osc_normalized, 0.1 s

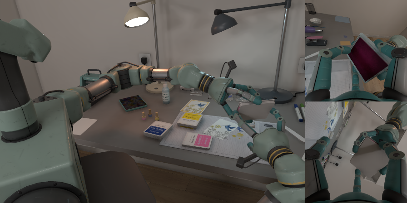R 614 33 909, 34 94 -2, 2 1 100, 125, tips 0 -76 147, 54 40 149, -56 39 149. L 638 57 957, 52 -80 -29, -52 -57 63, 71, tips 0 57 146, 20 -12 143, -43 -27 146. Camera 128 -442 1309, 30 85 -43, 92 -37 -8

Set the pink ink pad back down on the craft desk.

[0.000, 0.000, 0.000, 0.000, 0.000, 0.000, -0.56, 0.000, 0.000, 0.000, 0.015, -0.002, -0.003, -0.011, 0.001, -0.001, 0.000, 0.000, 0.000, 0.000, 0.000, 0.000, 0.21, 0.000, 0.000, 0.000, 0.000, 0.000, 0.000, 0.000, 0.000, 0.000]
